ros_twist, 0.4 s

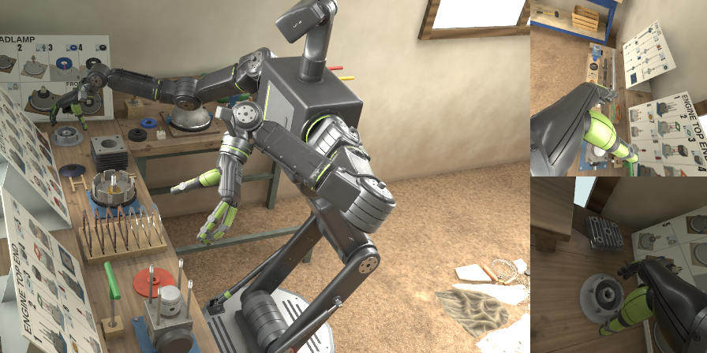R 559 -597 57, -2 0 -100, 86 -51 -1, 94, tips 15 -7 124, 23 101 125, 6 102 125, -10 40 66, -21 39 60. L 475 388 431, 79 -3 -61, 19 -94 29, 96, tips 15 12 123, 21 -106 124, 4 -106 125, -13 -107 122, -28 -104 102. Base. Camera 808 1262 1186, -40 -72 -57, -91 40 14

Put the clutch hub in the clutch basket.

right_twist: {linear: {x: 0.008, y: 0.006, z: -0.049}, angular: {x: 0.00, y: 0.00, z: 0.00}}
right_gripper: {position: 0.093}
right_thumb: {thumb_x: 0.000, thumb_y: 0.000, thumb_z: 0.000}
right_index: {index_x: 0.000, index_y: 0.000, index_z: 0.000}
right_middle: {middle_x: 0.000, middle_y: 0.000, middle_z: 0.000}
right_ring: {ring_x: 0.000, ring_y: 0.000, ring_z: 0.000}
right_little: {little_x: 0.000, little_y: 0.000, little_z: 0.000}
left_twist: {linear: {x: 0.000, y: 0.000, z: 0.000}, angular: {x: 0.00, y: 0.00, z: 0.00}}
left_gripper: {position: 0.096}
left_thumb: {thumb_x: 0.000, thumb_y: 0.000, thumb_z: 0.000}
left_index: {index_x: 0.000, index_y: 0.000, index_z: 0.000}
left_middle: {middle_x: 0.000, middle_y: 0.000, middle_z: 0.000}
left_ring: {ring_x: 0.000, ring_y: 0.000, ring_z: 0.000}
left_little: {little_x: 0.000, little_y: 0.000, little_z: 0.000}
cmd_vel: {linear: {x: 0.000, y: 0.000}, angular: {z: 0.000}}
